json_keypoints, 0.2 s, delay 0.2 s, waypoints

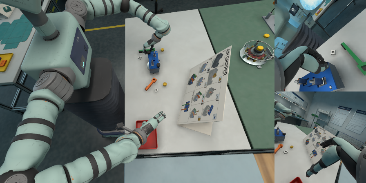R 387 -306 1087, 14 50 -85, 88 32 34, 81, tips 13 -10 103, 18 89 104, 3 90 105. L 405 225 951, 0 -1 -100, 98 21 0, 15, tips 20 -26 104, 18 -53 105, 4 -54 105. Base. Camera 381 -485 1714, -8 46 -88, 99 -4 -12
{"right": {"points": [369.6, -366.1, 1189.0, 342.5, -322.1, 1069.6, 431.3, -289.5, 1103.8], "thumb": [12.6, -10.3, 103.3], "index": [17.8, 89.0, 104.3], "middle": [3.4, 89.6, 105.3]}, "left": {"points": [404.6, 225.8, 1070.8, 421.7, 228.7, 950.8, 387.6, 221.4, 950.8], "thumb": [19.9, -26.3, 103.8], "index": [17.6, -53.5, 104.9], "middle": [3.8, -54.0, 104.7]}, "base": [0.0, 0.0, 0.000]}

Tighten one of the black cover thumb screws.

{"right": {"points": [370.4, -367.5, 1188.3, 343.2, -323.3, 1069.0, 432.0, -290.7, 1103.2]}, "left": {"points": [405.0, 221.6, 1071.2, 415.5, 224.0, 951.2, 394.3, 220.2, 951.2], "thumb": [17.2, -28.8, 103.1], "index": [17.3, -52.5, 104.5], "middle": [3.9, -53.2, 104.3]}, "base": [0.1, -0.1, 0.000]}
